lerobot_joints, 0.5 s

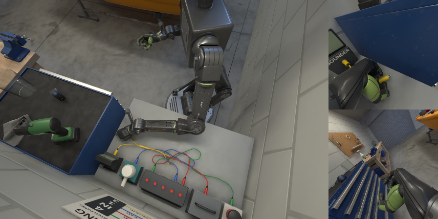R joints -40 12 0 136 -2 -20 91, 357 -189 142, 70 65 -29, 68 -73 -2, 15, tips 17 25 107, 17 68 107, 6 44 74, -10 40 66, -21 39 59. L joints 12 40 -17 87 35 -45 44, 530 336 -5, 16 -35 -92, -92 -39 -1, 9, tips 18 -30 105, 18 -65 107, 6 -43 74, -10 -40 66, -22 -39 59. Torso joints 475. Base. Camera 240 635 954, 2 -39 -92, -99 13 -7
{"right_j1.pos": -39.8, "right_j2.pos": 11.6, "right_j3.pos": -0.2, "right_j4.pos": 135.7, "right_j5.pos": -1.6, "right_j6.pos": -20.1, "right_j7.pos": 91.3, "right_grip.pos": 16, "right_thumb_x.pos": 17.1, "right_thumb_y.pos": 25.4, "right_thumb_z.pos": 106.5, "right_index_x.pos": 17.2, "right_index_y.pos": 67.8, "right_index_z.pos": 107.4, "right_middle_x.pos": 6.5, "right_middle_y.pos": 43.5, "right_middle_z.pos": 74.0, "right_ring_x.pos": -10.3, "right_ring_y.pos": 40.3, "right_ring_z.pos": 66.2, "right_little_x.pos": -21.2, "right_little_y.pos": 39.3, "right_little_z.pos": 59.2, "left_j1.pos": 11.6, "left_j2.pos": 39.8, "left_j3.pos": -17.0, "left_j4.pos": 86.6, "left_j5.pos": 34.6, "left_j6.pos": -45.3, "left_j7.pos": 44.3, "left_grip.pos": 10, "left_thumb_x.pos": 18.1, "left_thumb_y.pos": -29.7, "left_thumb_z.pos": 105.2, "left_index_x.pos": 17.6, "left_index_y.pos": -64.6, "left_index_z.pos": 107.0, "left_middle_x.pos": 6.0, "left_middle_y.pos": -43.1, "left_middle_z.pos": 74.3, "left_ring_x.pos": -9.8, "left_ring_y.pos": -40.3, "left_ring_z.pos": 65.8, "left_little_x.pos": -21.6, "left_little_y.pos": -39.2, "left_little_z.pos": 59.3, "t1.pos": 474.9, "forward.pos": 0.0, "left.pos": 0.0, "turn_left.pos": 0.0}

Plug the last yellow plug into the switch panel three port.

{"right_j1.pos": -39.7, "right_j2.pos": 11.6, "right_j3.pos": -0.2, "right_j4.pos": 135.7, "right_j5.pos": -1.6, "right_j6.pos": -20.1, "right_j7.pos": 91.3, "right_grip.pos": 16, "right_thumb_x.pos": 17.1, "right_thumb_y.pos": 25.1, "right_thumb_z.pos": 106.8, "right_index_x.pos": 17.2, "right_index_y.pos": 67.7, "right_index_z.pos": 107.4, "right_middle_x.pos": 6.5, "right_middle_y.pos": 43.5, "right_middle_z.pos": 74.0, "right_ring_x.pos": -10.3, "right_ring_y.pos": 40.4, "right_ring_z.pos": 66.2, "right_little_x.pos": -21.7, "right_little_y.pos": 39.5, "right_little_z.pos": 58.8, "left_j1.pos": 11.5, "left_j2.pos": 39.6, "left_j3.pos": -17.1, "left_j4.pos": 86.2, "left_j5.pos": 34.7, "left_j6.pos": -45.1, "left_j7.pos": 44.2, "left_grip.pos": 5, "left_thumb_x.pos": 17.0, "left_thumb_y.pos": -32.5, "left_thumb_z.pos": 107.2, "left_index_x.pos": 17.6, "left_index_y.pos": -60.8, "left_index_z.pos": 108.0, "left_middle_x.pos": 5.9, "left_middle_y.pos": -43.1, "left_middle_z.pos": 74.5, "left_ring_x.pos": -9.8, "left_ring_y.pos": -40.3, "left_ring_z.pos": 66.5, "left_little_x.pos": -21.4, "left_little_y.pos": -39.2, "left_little_z.pos": 59.4, "t1.pos": 474.8, "forward.pos": 0.0, "left.pos": 0.0, "turn_left.pos": 0.0}
